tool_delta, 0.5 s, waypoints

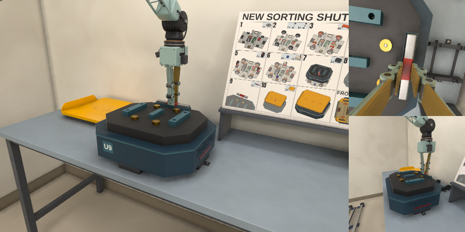R 2 313 1073, 0 100 0, 46 0 89, 21. Base. Camera 510, 1 34 94, 100 -3 0

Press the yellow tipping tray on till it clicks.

R500500501500500500517 B500500500
